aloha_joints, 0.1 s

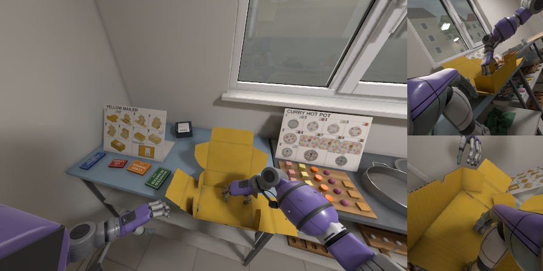R joints 55 23 -50 73 75 -65 -65, 470 -44 797, 1 2 -100, 1 100 2, 65, tips 9 6 123, 21 85 125, 4 86 125, -12 86 122. L joints -21 45 3 110 129 -29 -96, 305 227 835, 35 -43 -83, -66 52 -55, 63, tips 15 -4 125, 21 -78 125, 4 -85 125, -12 -86 122. Torso joints 488. Base. Camera 138 21 1395, 78 19 -60, 24 -97 0
[-0.371, 0.789, 0.052, 1.913, 2.257, -0.514, -1.669, 0.66, 0.015, -0.004, 0.125, 0.021, -0.078, 0.125, 0.004, -0.085, 0.125, -0.012, -0.086, 0.122, 0.960, 0.404, -0.866, 1.273, 1.307, -1.142, -1.128, 0.67, 0.009, 0.006, 0.123, 0.021, 0.085, 0.125, 0.004, 0.086, 0.125, -0.012, 0.086, 0.122, 0.488, 0.000, 0.000, 0.000]

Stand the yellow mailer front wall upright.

[-0.307, 1.016, -0.094, 1.974, 2.196, -0.407, -1.435, 0.47, 0.015, -0.014, 0.124, 0.021, -0.070, 0.125, 0.004, -0.073, 0.125, -0.012, -0.074, 0.122, 0.948, 0.398, -0.865, 1.245, 1.318, -1.136, -1.152, 0.52, 0.015, 0.010, 0.124, 0.021, 0.085, 0.125, 0.004, 0.086, 0.125, -0.012, 0.086, 0.122, 0.488, 0.000, 0.000, 0.000]
